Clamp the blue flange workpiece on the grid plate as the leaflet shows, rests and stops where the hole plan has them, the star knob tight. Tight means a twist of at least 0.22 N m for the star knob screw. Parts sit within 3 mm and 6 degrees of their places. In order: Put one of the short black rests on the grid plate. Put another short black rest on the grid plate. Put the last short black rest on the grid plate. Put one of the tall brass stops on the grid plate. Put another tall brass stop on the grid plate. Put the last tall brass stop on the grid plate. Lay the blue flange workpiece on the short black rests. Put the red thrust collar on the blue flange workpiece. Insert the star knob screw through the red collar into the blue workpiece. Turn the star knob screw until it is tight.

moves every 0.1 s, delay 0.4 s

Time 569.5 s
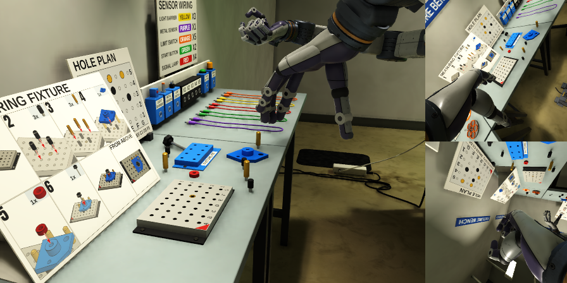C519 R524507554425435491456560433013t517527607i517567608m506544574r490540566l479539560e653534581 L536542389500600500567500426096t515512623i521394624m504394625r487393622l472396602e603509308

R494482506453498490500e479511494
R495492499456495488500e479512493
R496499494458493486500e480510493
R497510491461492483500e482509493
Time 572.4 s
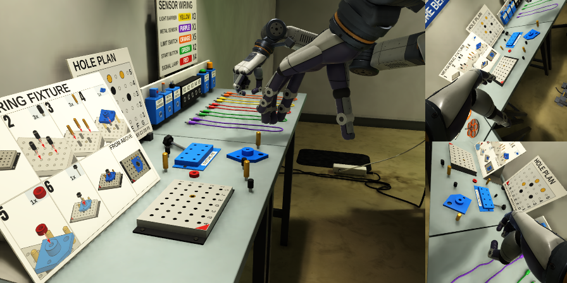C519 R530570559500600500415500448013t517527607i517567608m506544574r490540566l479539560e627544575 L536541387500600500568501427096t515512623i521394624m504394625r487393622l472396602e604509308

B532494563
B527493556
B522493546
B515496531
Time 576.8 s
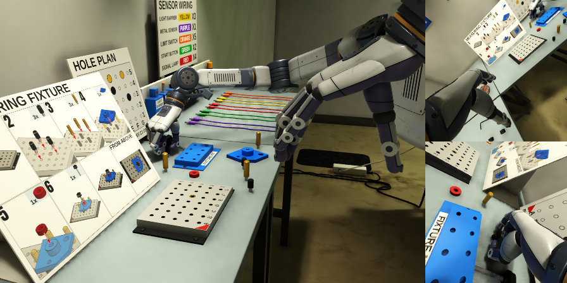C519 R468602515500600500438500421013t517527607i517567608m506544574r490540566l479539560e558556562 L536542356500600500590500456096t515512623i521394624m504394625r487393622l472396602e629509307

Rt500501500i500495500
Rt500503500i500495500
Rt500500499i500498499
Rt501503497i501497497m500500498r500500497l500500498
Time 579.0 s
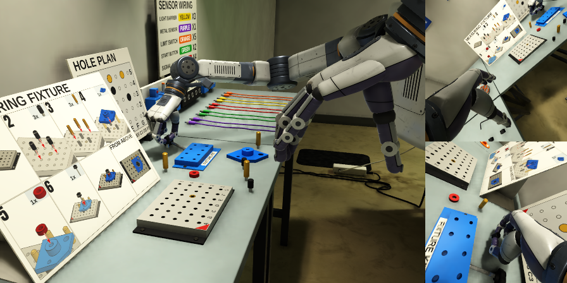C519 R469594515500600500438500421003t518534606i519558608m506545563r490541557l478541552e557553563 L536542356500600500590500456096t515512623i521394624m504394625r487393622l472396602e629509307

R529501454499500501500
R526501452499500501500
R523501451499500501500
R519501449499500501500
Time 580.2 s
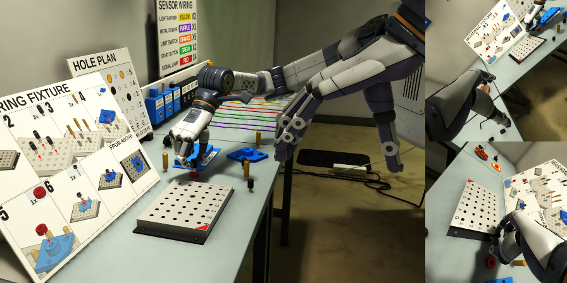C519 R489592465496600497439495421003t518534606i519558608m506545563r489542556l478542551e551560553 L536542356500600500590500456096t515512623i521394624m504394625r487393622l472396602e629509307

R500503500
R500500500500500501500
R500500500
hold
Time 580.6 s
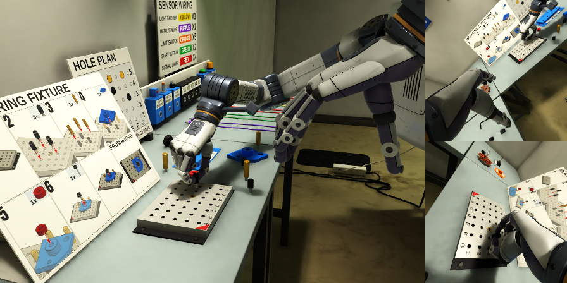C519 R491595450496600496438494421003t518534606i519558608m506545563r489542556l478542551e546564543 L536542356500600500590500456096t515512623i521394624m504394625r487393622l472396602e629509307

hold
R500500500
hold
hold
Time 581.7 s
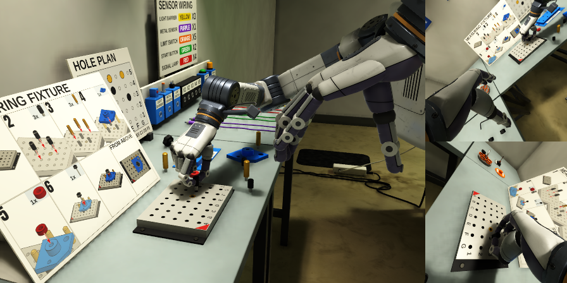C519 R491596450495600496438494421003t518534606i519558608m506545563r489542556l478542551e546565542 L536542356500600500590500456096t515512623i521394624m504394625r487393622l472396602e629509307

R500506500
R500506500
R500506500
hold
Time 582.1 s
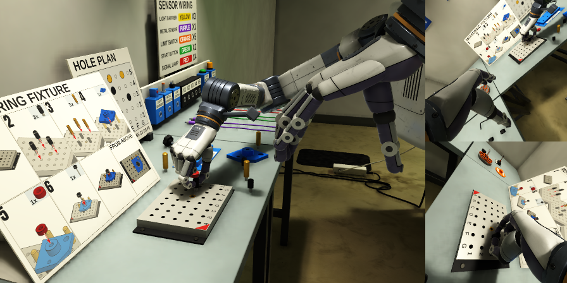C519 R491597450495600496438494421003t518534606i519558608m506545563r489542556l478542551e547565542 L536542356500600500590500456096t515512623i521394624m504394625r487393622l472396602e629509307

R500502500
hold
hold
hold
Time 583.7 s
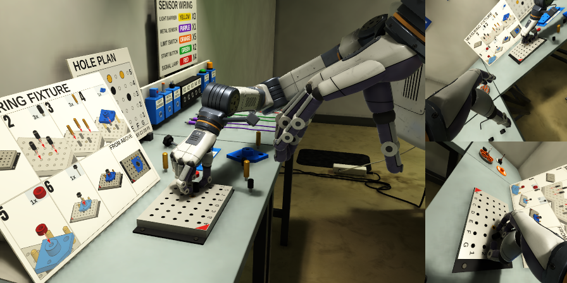C519 R491600450495600496439494421015t517525607i518567608m506544569r490540559l478541554e548567542 L536542356500600500590500456096t515512623i521394624m504394625r487393622l472396602e629509307

R525485507501496499500r500500502
R540492512502494498500r500500502l501500501
R550498514502492498500r500500502
R554501515502491497500l501499501
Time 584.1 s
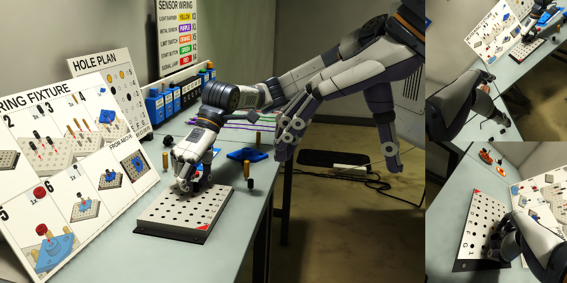C519 R491598450495600496439494421014t518526607i518567607m506544573r490540563l478540557e547566542 L536542356500600500590500456096t515512623i521394624m504394625r487393622l472396602e629509307

R547501513502492497500
R535501510502494498500
R520501506
R509501502
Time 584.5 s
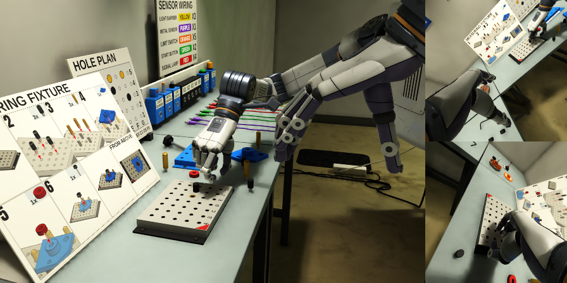C519 R506594454497600498445497416014t518526607i518567607m506544574r490540565l479540559e552564550 L536542356500600500590500456096t515512623i521394624m504394625r487393622l472396602e629509307

R502500501500499499500
hold
hold
hold
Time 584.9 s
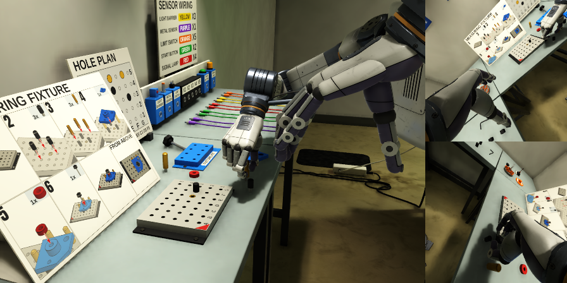C519 R522594458499600500452499412014t518526607i518567607m506544574r490540566l479539560e557563557 L536542356500600500590500456096t515512623i521394624m504394625r487393622l472396602e629509307

R500505500
R500511500e501500501
R500516500
R500516500
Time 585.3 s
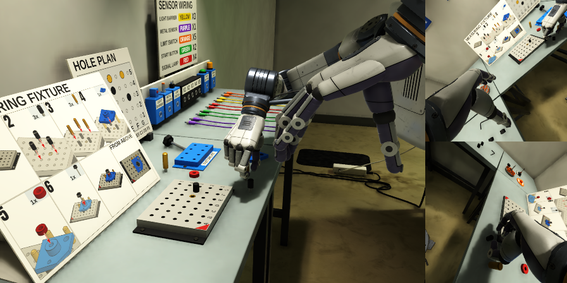C519 R522594459500600500453500412014t518526607i518567607m506544574r490540566l479539560e558563557 L536542356500600500590500456096t515512623i521394624m504394625r487393622l472396602e629509307

R500512499
R500507499
R500504500
hold
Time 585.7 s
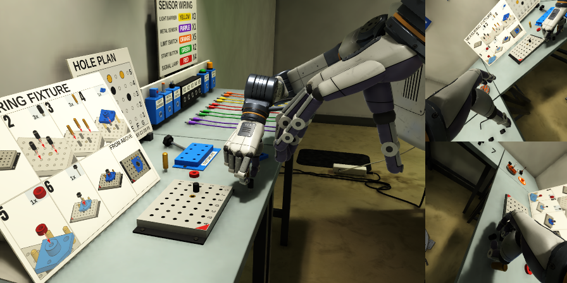C519 R522599459500600500453500412014t518526607i518567607m506544574r490540566l479539560e558563557 L536542356500600500590500456096t515512623i521394624m504394625r487393622l472396602e629509307

hold
hold
Rt500505500i500495501
hold
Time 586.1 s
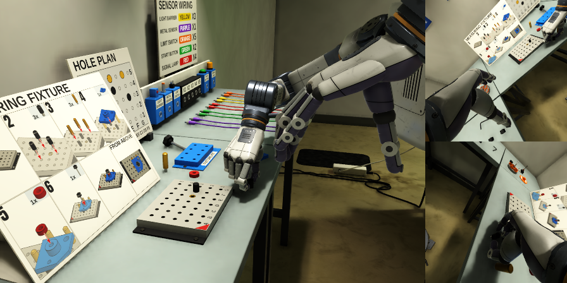C519 R522602458500600500453500412014t518526607i518567607m506544574r490540566l479539560e559565557 L536542356500600500590500456096t515512623i521394624m504394625r487393622l472396602e629509307

Ri500495500
Rt500502500i501494500
Ri501494500
Rt500502500i501494500
Rt500501499i500499499
Ri500498498r500500499l500500499
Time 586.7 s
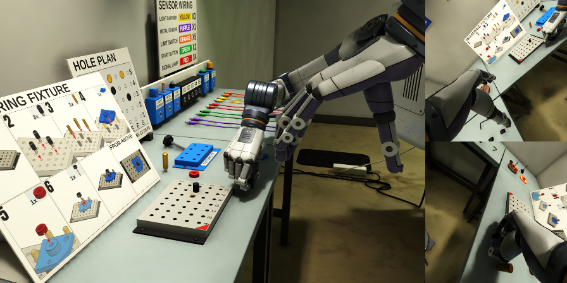C519 R522602458500600500453500412007t518531607i518563608m506544574r490540566l479539560e559565557 L536542356500600500590500456096t515512623i521394624m504394625r487393622l472396602e629509307

Rt501504498i501496497m500500497r500500497l500500497
Rl501500497
R500498500t500504498i501495498m500500497r500500497
R500496500t500504498m500500497r500500497l501501497
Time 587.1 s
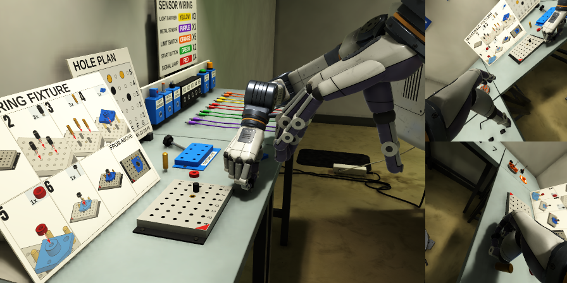C519 R522602458500600500453500412004t517532607i519558609m506544574r490540566l479539560e559565557 L536542356500600500590500456096t515512623i521394624m504394625r487393622l472396602e629509307

R500491500i500494498m500500497
R500486500m500500497r500500497l500500498
R500484500m500500497r500501497l500500498
R500486500
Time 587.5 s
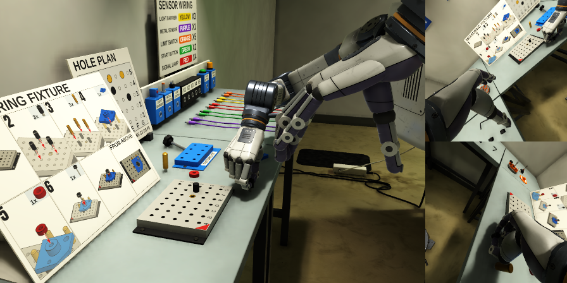C519 R522602458500600500453500412003t518533606i519558608m506544571r490540563l479539557e559565557 L536542356500600500590500456096t515512623i521394624m504394625r487393622l472396602e629509307

R500490500i501494497m500500497r500501498l500501498
hold
Rm500501498r500501498
hold
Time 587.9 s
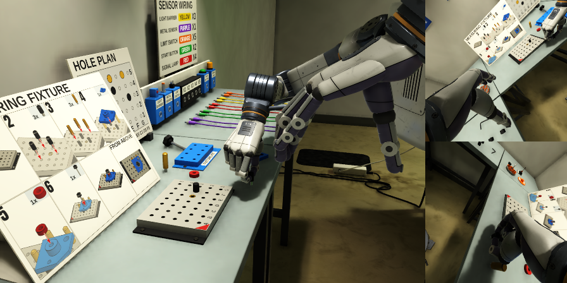C519 R522597458500600500453500412002t518533606i518557609m506544567r490540559l479540554e558563557 L536542356500600500590500456096t515512623i521394624m504394625r487393622l472396602e629509307

Rm500501499r499501499l500501499
R499500499
R494500496500501500500
R488499491500502500500
R477499482499504500500
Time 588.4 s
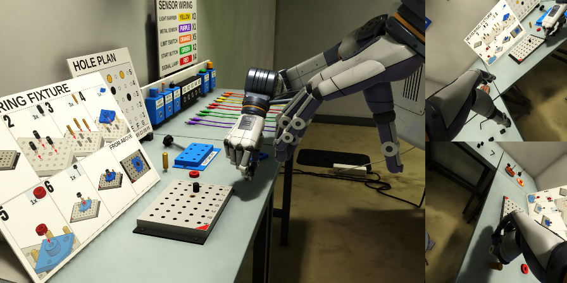C519 R522594458500600500453500412002t518533606i518557609m506545564r490542557l479541552e557562557 L536542356500600500590500456096t515512623i521394624m504394625r487393622l472396602e629509307

R467498474498506501500
R460498469498507501500
R458498467498508501500
R459499468498508501500
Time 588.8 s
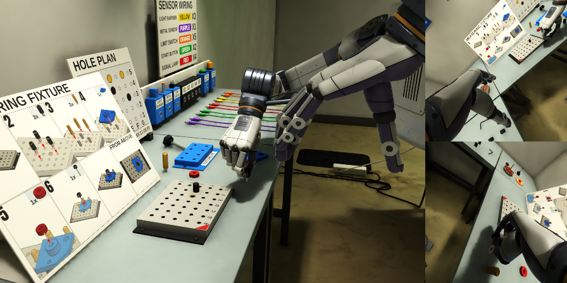C519 R519594456500600500451500413003t518533606i518557609m506545563r490542556l478541551e555563555 L536542356500600500590500456096t515512623i521394624m504394625r487393622l472396602e629509307

R462500471498507502500
R475504481
R489507491499502501500
R497506498
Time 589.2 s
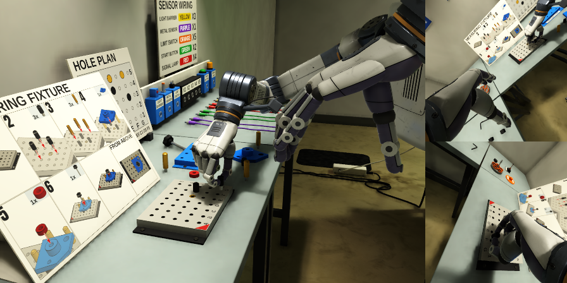C519 R502593443500600497443497418003t518533606i518557609m506545563r490542556l478541551e546565541 L536542356500600500590500456096t515512623i521394624m504394625r487393622l472396602e629509307

hold
R500501501
hold
hold
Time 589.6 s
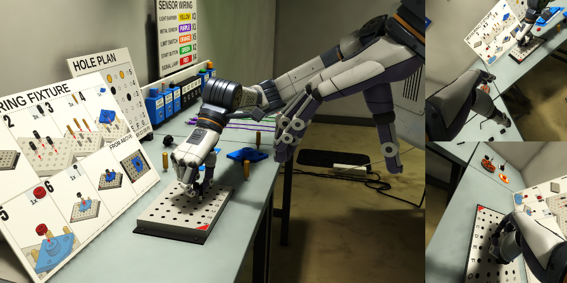C519 R493595436498600496439496421003t518533606i518557609m506545563r490542556l478541551e541566531 L536542356500600500590500456096t515512623i521394624m504394625r487393622l472396602e629509307

hold
hold
R500500499500500501500
R499501499
R500502499
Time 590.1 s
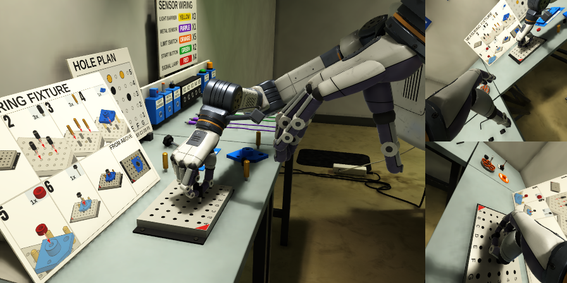C519 R493596436498600495438495421003t518533606i518557609m506545563r490542556l478541551e542567531 L536542356500600500590500456096t515512623i521394624m504394625r487393622l472396602e629509307

R500502500t499503499i501494496r500501499
R500503500
R500504500
R500505500
R500506500
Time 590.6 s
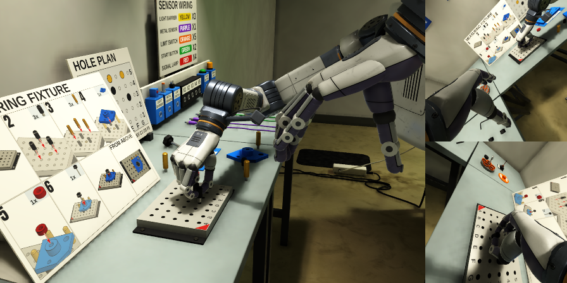C519 R493596436497600495438495421003t518533606i518557609m506545563r490542556l478541551e542567531 L536542356500600500590500456096t515512623i521394624m504394625r487393622l472396602e629509307

R500506500
R500505500
R500504500
hold
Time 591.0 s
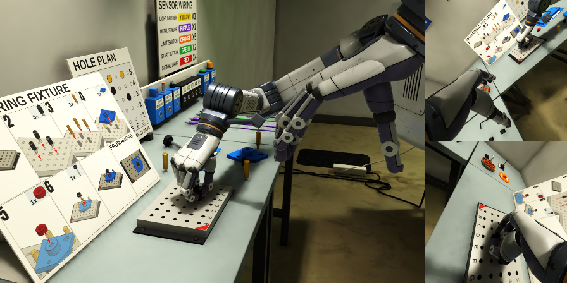C519 R493598436497600495438495421003t517533607i518557608m506545563r490543556l478542551e542568531 L536542356500600500590500456096t515512623i521394624m504394625r487393622l472396602e629509307

hold
hold
hold
Rt500501499i500497498
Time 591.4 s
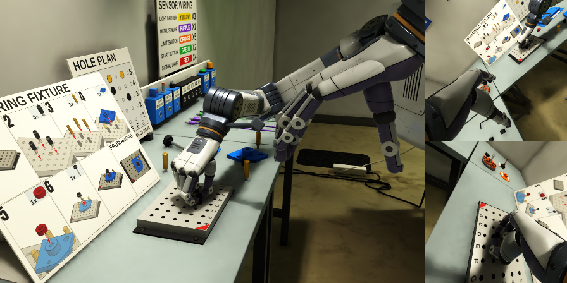C519 R493600436497600495439494421003t517533607i518557608m506545563r490543556l478542551e543569531 L536542356500600500590500456096t515512623i521394624m504394625r487393622l472396602e629509307

Rt500500501i500499500
Rt500498500i500502500
Rt500495500i500504500
Rt500491500i499510499m500499503r500499502l500499501
Rt500493500m500499506r500497503l501497503
Rt500498500i499505500m500498507r500498506l501498505
Rt500502500m500500506r500499504
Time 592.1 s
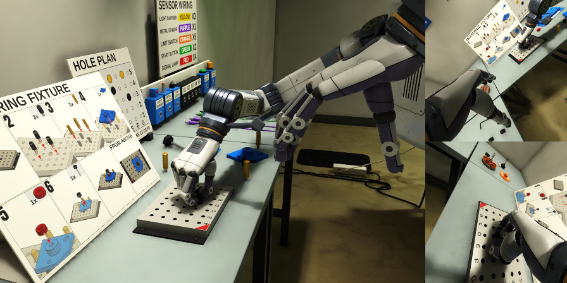C519 R493600436497600495439494421004t517532607i518558609m506545563r490543556l478542551e543569531 L536542356500600500590500456096t515512623i521394624m504394625r487393622l472396602e629509307

R500498500i500499500m500500505r500500503l500500502
R500495500r500500502l500500502
R501488502m500500502r500500502
R502479504500499500500r500500502
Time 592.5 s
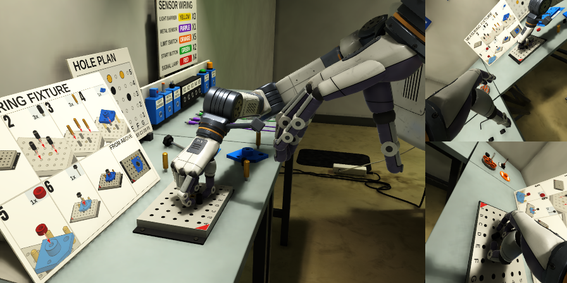C519 R493600436497600495438494421016t517525607i517568608m506544569r490540559l479539554e543569531 L536542356500600500590500456096t515512623i521394624m504394625r487393622l472396602e629509307

R507477513500498500500r500500502l501500502
R513484526501495500500r500500502
R519494539501493499500r500500502
R523500547501492499500l500500501
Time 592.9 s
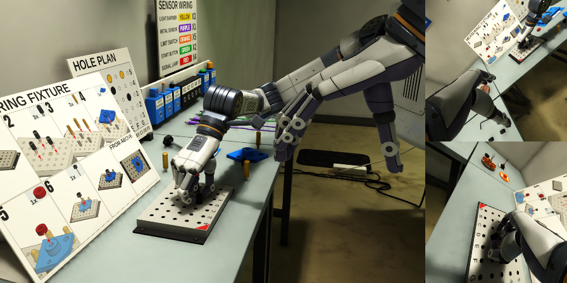C519 R493598437497600495438495421013t517527607i517567608m506543574r490540563l478539557e542568532 L536542356500600500590500456096t515512623i521394624m504394625r487393622l472396602e629509307

R525503550501491499500e528487549
R525504550501490499500
R525504550502490499500
R525505550502491498500
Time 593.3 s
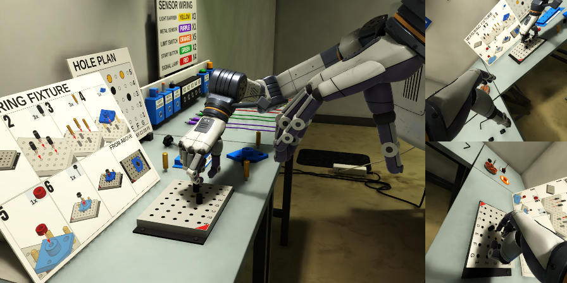C519 R498591446497600496444495418013t517527607i517567608m506544574r490540565l479539559e545564541 L536542356500600501590500456096t515512623i521394624m504394625r487393622l472396602e629509307

R525504550502491498500
R525504550501491499500
R522503543501492500500
R516503531501495499500
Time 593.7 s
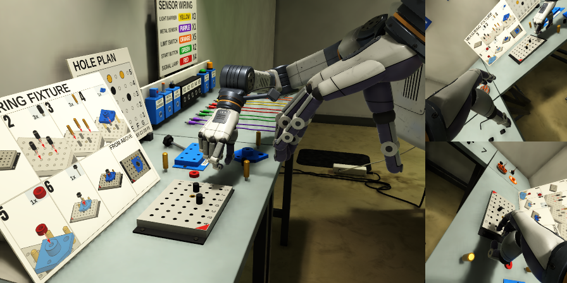C519 R509592467498600498455497411013t517527607i517567608m506544574r490540566l479539560e558558561 L536542356500600501590501456096t515512623i521394624m504394625r487393622l472396602e629509307

R508502517501497499500
R503501507
hold
R500500501
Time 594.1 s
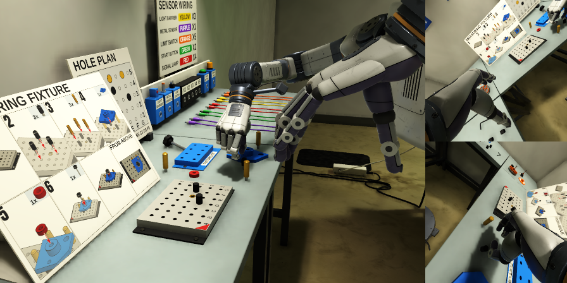C519 R519594487499600499466499406013t517527607i517567608m506544574r490540566l479539560e575549576 L536542356500600500590501456096t515512623i521394624m504394625r487393622l472396602e629509307

hold
hold
hold
R500506500
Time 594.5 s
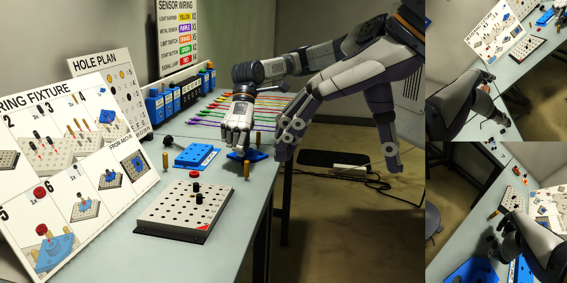C519 R522594491500600500469500405013t517527607i517567608m506544574r490540566l479539560e578546578 L536542356500600500590500456096t515512623i521394624m504394625r487393622l472396602e629509307

R500511500
R500515500
R500516500
R500513500
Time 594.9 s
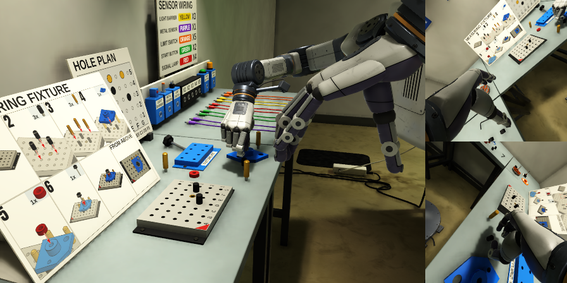C519 R521594492500600500469500405013t517527607i517567608m506544574r490540566l479539560e578546578 L536542356500600500590500456096t515512623i521394624m504394625r487393622l472396602e629509307

R500507500
hold
R500501500
hold
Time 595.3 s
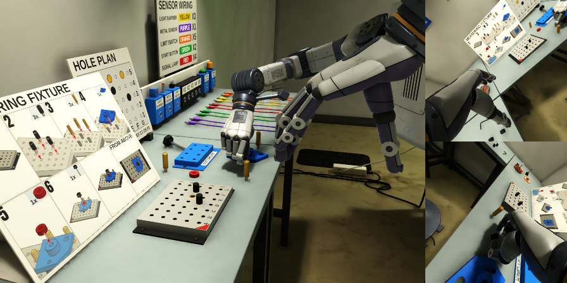C519 R522601492500600500469500405013t517527607i517567608m506544574r490540566l479539560e579547578 L536542356500600500590500456096t515512623i521394624m504394625r487393622l472396602e629509307

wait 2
Rt501505500i501495500
hold
Ri500495500
Ri500495500
Ri501495500
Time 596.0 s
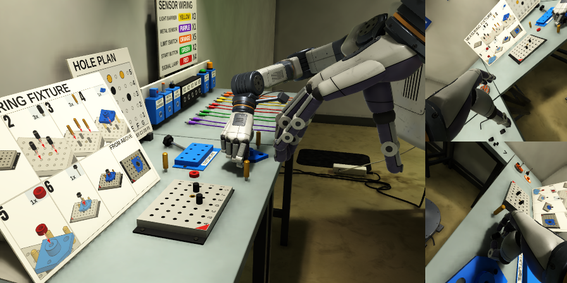C519 R521602492500600500469500405013t517527607i517567608m506544574r490540566l479539560e579548578 L536542356500600500590500456096t515512623i521394624m504394625r487393622l472396602e629509307

Rt500502500i501495500
Rt500501500i500499500
Rt500501498i500498498r500500499l500500499
Rt500504497i500496497m500500497r500500497l501500497
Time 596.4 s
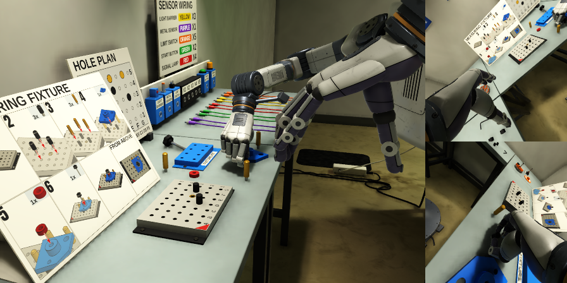C519 R521602492500600500469500405005t518532607i518560608m506544574r490540566l479539560e579548578 L536542356500600500590500456096t515512623i521394624m504394625r487393622l472396602e629509307

hold
R500499500i501495498m500500497r500500497l501501497
R500496500m500500497r500500497l501500497
R500491500m500500497l500500498
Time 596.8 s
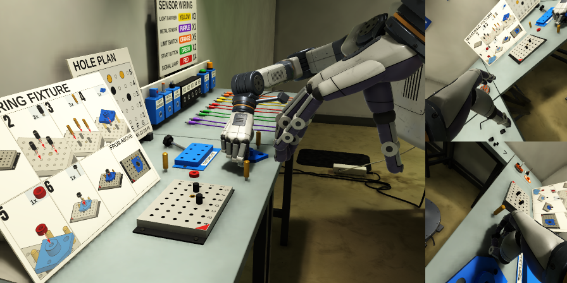C519 R521602492500600500469500405004t518532606i518558608m506544574r490540565l479539559e579548578 L536542356500600500590500456096t515512623i521394624m504394625r487393622l472396602e629509307

R500485500t500503499m500500497r500500497l500500498
R500483500
R500486500m500500497r500501497l500501498
R500492500
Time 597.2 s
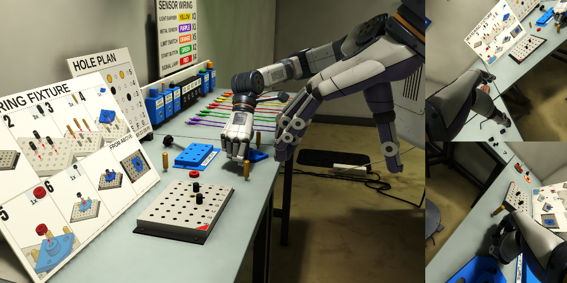C519 R522601492500600500469500405002t518534606i518558608m507544569r490540561l479539555e579548578 L536542356500600500590500456096t515512623i521394624m504394625r487393622l472396602e629509307

R500496500
Rm500501498r500501498l500501499
hold
hold
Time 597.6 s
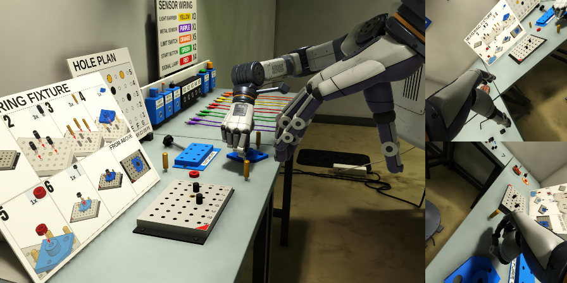C519 R522595492500600500469500405002t518533606i519558608m507544566r490540558l479540553e579546578 L536542356500600500590500456096t515512623i521394624m504394625r487393622l472396602e629509307

R495499494500499500500m500501499r499502499l500501499
R489498486500498500500
R480496474499497500500
R473494464499497500500
R468493457500496500500
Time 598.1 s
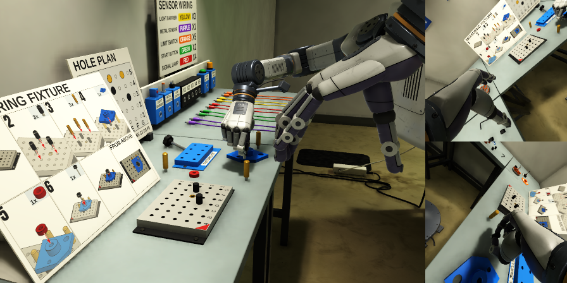C519 R522594492500600500469500405003t518533606i519558608m507545564r490541556l478541552e578546578 L536542356500600500590500456096t515512623i521394624m504394625r487393622l472396602e629509307

R466493455500496500500e455514459
R466492454499496501500e457508457
R466492455499496501500
R466493455499496501500
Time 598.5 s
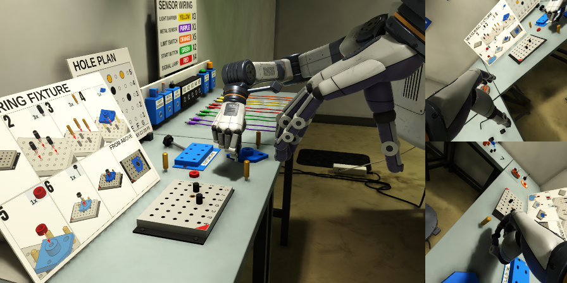C519 R514593482500600499472499404003t518533606i519558608m507546563r490543556l478542551e568553570 L536542356500600500590500456096t515512623i521394624m504394625r487393622l472396602e629509307

R466493455499496501500
R467494456499496501500
R469497459500496500500
R476507469500497501500
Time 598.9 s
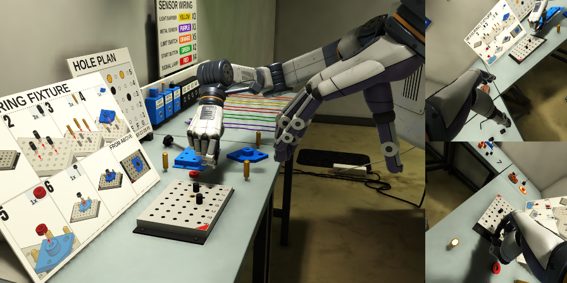C519 R499590463500600499478499402003t518533606i519558608m507546563r490543556l478542551e549557553 L536542356500600500590500456096t515512623i521394624m504394625r487393622l472396602e629509307

R485518480499498501500
R493521491
R498518498
R499511500
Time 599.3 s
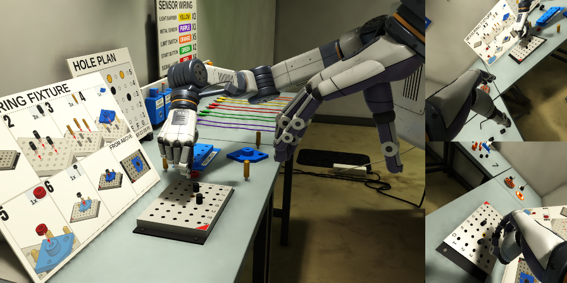C519 R485587445501600498484498401003t518533606i519558608m507546563r490543556l478542551e536556532 L536542356500600500590500456096t515512623i521394624m504394625r487393622l472396602e629509307

hold
R500500500
hold
hold
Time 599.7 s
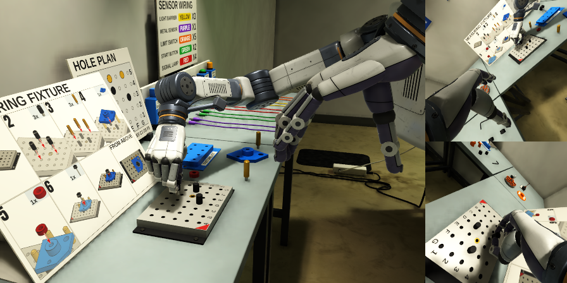C519 R481594440500600497486497401003t518533606i519558608m507546563r490543556l478542551e535559525 L536542356500600500590500456096t515512623i521394624m504394625r487393622l472396602e629509307

hold
hold
R500501500
hold
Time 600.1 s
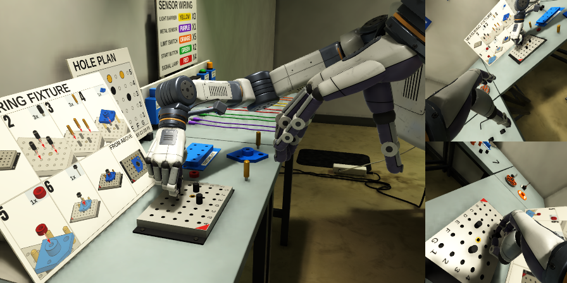C519 R481596440500600497486497401003t518533606i519558608m507546563r490543556l478542551e535559525 L536542356500600500590500456096t515512623i521394624m504394625r487393622l472396602e629509307

R500501500
R500502500
R500503499
R500504499
R500505500
R500506500
